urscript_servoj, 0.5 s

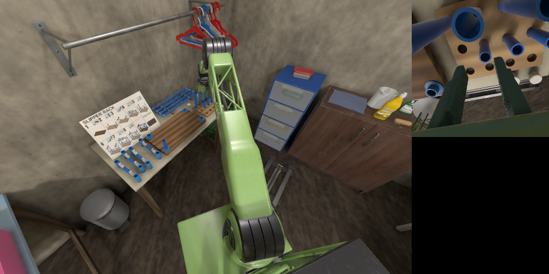R joints 10 64 66 0 51 -44, 1066 -183 121, -1 0 -100, 55 -84 -1, 38. Torso joints 711. Base. Camera 14 169 890, 62 -22 -75, -33 -95 0
servoj([0.1801, 1.1097, 1.1443, 0.0038, 0.8954, -0.7627])
rq_move(161)
set_torso([0.711])
set_base([0.000, 0.000, 0.0000])

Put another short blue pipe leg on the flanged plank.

servoj([0.1845, 1.1200, 1.1235, 0.0018, 0.9000, -0.7650])
set_base([0.000, 0.000, 0.0001])
